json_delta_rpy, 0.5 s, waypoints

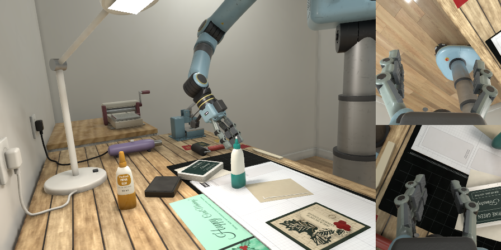R 201 -378 66, 20 55 -81, 95 -32 2, 42. L 501 241 210, 0 0 -100, 0 -100 0, 104. Camera 983 -208 287, -91 -37 -19, -36 93 -7

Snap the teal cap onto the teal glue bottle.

{"right": {"position": {"x": -39.0, "y": -1.8, "z": -4.9}, "rotation": {"roll": -4.7, "pitch": 2.5, "yaw": 3.1}, "grip": 0.36}, "left": {"position": {"x": 0.2, "y": -0.2, "z": 0.0}}}
